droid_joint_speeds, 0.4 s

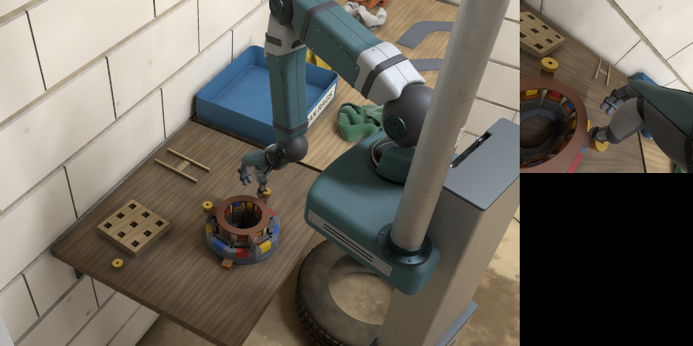R joints 6 70 123 -49 0, 463 -29 103, 0 0 -100, 99 -11 0, 39, tips 19 18 125, 24 72 125, 7 72 125. Torso joints 920. Base. Camera -300 812 1214, 48 -55 -68, -72 -70 5

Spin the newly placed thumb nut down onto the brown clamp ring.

[0.16, 0.01, 0.05, -0.08, 0.00, 0.64, -0.007, 0.004, 0.000, 0.000, 0.000, 0.000, 0.000, 0.000, 0.000, 0.000, 0.000, 0.000, 0.002]
